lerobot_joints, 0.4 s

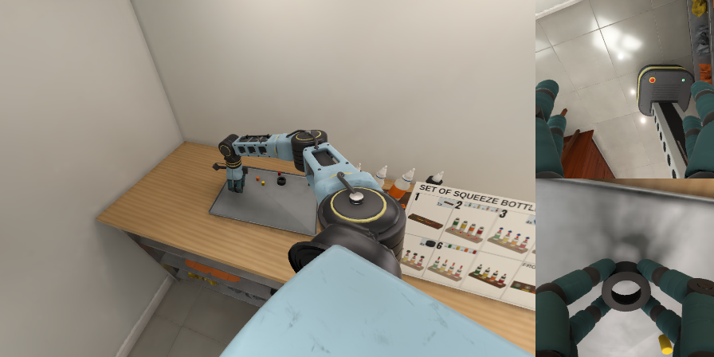R joints 69 57 -85 65 85 -73 69, 528 -435 35, 0 0 -100, 49 -87 0, 18, tips 20 -15 130, 19 18 130, -19 20 131, -19 -18 130. L joints 105 70 -94 103 -83 98 -57, 455 342 264, 0 0 -100, 0 -100 0, 112, tips 19 66 131, 19 -66 131, -19 -66 131, -19 66 131. Torso joints 781. Base. Head -54 44. Camera 102 -67 625, 41 -58 -70, -81 -58 0
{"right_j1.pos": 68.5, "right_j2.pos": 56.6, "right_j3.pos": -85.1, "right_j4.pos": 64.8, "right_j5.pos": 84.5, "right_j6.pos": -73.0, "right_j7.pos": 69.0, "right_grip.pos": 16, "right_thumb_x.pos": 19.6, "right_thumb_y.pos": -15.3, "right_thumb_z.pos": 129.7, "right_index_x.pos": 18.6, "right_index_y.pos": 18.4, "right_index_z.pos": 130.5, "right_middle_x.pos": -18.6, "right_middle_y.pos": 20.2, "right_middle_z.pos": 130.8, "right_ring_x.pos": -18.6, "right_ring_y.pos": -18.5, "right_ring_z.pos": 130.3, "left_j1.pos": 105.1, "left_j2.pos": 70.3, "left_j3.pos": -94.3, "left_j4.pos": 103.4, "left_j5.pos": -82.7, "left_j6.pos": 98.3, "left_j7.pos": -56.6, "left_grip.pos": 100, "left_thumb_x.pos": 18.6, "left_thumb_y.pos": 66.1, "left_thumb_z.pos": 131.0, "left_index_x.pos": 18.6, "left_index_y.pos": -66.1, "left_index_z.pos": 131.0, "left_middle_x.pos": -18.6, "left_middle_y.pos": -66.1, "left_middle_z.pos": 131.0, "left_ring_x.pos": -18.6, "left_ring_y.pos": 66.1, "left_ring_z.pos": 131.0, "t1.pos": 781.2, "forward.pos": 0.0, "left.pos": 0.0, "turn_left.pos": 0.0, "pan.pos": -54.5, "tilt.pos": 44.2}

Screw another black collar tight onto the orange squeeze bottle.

{"right_j1.pos": 68.4, "right_j2.pos": 76.7, "right_j3.pos": -83.3, "right_j4.pos": 86.9, "right_j5.pos": 85.8, "right_j6.pos": -75.4, "right_j7.pos": 53.8, "right_grip.pos": 3, "right_thumb_x.pos": 18.2, "right_thumb_y.pos": 2.9, "right_thumb_z.pos": 121.0, "right_index_x.pos": 18.6, "right_index_y.pos": -11.5, "right_index_z.pos": 114.9, "right_middle_x.pos": -18.6, "right_middle_y.pos": -11.1, "right_middle_z.pos": 115.2, "right_ring_x.pos": -18.6, "right_ring_y.pos": 10.7, "right_ring_z.pos": 115.2, "left_j1.pos": 105.0, "left_j2.pos": 70.3, "left_j3.pos": -94.3, "left_j4.pos": 103.4, "left_j5.pos": -82.7, "left_j6.pos": 98.3, "left_j7.pos": -56.6, "left_grip.pos": 100, "left_thumb_x.pos": 18.6, "left_thumb_y.pos": 66.1, "left_thumb_z.pos": 131.0, "left_index_x.pos": 18.6, "left_index_y.pos": -66.1, "left_index_z.pos": 131.0, "left_middle_x.pos": -18.6, "left_middle_y.pos": -66.1, "left_middle_z.pos": 131.0, "left_ring_x.pos": -18.6, "left_ring_y.pos": 66.1, "left_ring_z.pos": 131.0, "t1.pos": 781.2, "forward.pos": -0.2, "left.pos": -0.1, "turn_left.pos": 0.0, "pan.pos": -54.3, "tilt.pos": 44.3}
